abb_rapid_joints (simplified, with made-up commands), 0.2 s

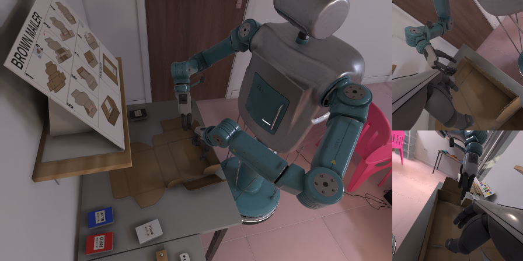R joints 34 38 -30 119 68 -78 -5, 413 -124 107, -16 15 -98, 55 84 4, 37, tips 15 21 124, 21 73 125, 4 73 125. L joints 78 35 -79 107 82 -57 -34, 459 31 129, 22 -2 -98, 13 99 1, 43, tips 16 -7 124, 15 -87 125, 6 -43 74. Torso joints 279. Base. Camera 776 473 822, -38 -56 -73, -87 48 9
T_ROB_R: MoveAbsJ [34.2,38.5,-30.1,119.2,68.2,-78.2,-5.1], v10, fine, tool0;
T_ROB_R: g_MoveTo 36.9;
T_ROB_R: Set_thumb [15.2,21.0,124.4];
T_ROB_R: Set_index [21.1,72.7,125.4];
T_ROB_R: Set_middle [4.3,73.1,125.4];
T_ROB_L: MoveAbsJ [78.1,34.6,-78.5,106.7,81.9,-56.9,-33.9], v10, fine, tool0;
T_ROB_L: g_MoveTo 43.1;
T_ROB_L: Set_thumb [15.6,-7.0,124.3];
T_ROB_L: Set_index [15.3,-86.7,125.4];
T_ROB_L: Set_middle [5.8,-43.5,74.3];
Set_torso [279.3];
Set_base [0.0,0.0,0.0];

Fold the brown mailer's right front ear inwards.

T_ROB_R: MoveAbsJ [26.0,42.4,-23.8,124.4,69.4,-75.2,6.2], v200, fine, tool0;
T_ROB_R: g_MoveTo 35.6;
T_ROB_R: Set_thumb [15.0,21.2,124.7];
T_ROB_R: Set_index [21.1,72.3,125.6];
T_ROB_R: Set_middle [4.3,72.1,125.4];
T_ROB_L: MoveAbsJ [76.0,31.4,-81.9,105.6,75.9,-52.2,-31.0], v200, fine, tool0;
T_ROB_L: g_MoveTo 43.3;
T_ROB_L: Set_thumb [15.7,-6.8,124.3];
T_ROB_L: Set_index [15.3,-86.9,125.4];
Set_torso [278.5];
Set_base [0.0,0.2,0.0];
